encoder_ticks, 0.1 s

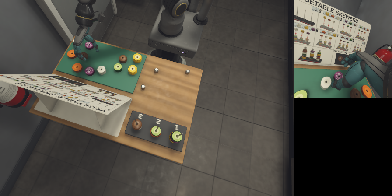R joints 44 15 -4 98 47 43 -38, 462 -276 132, 20 34 -92, 86 -50 0, 55, tips 13 5 105, 18 73 105, 3 73 106. Torso joints 448. Base. Camera 771 81 690, -33 -10 -94, -32 95 1
2550,2221,1999,3168,2578,2542,1614,55,13,5,105,18,73,105,3,73,106,448,0,0,2048

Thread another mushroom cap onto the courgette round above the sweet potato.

2625,2308,1985,3101,2624,2592,1510,56,13,5,105,18,72,105,3,73,106,448,0,0,2048
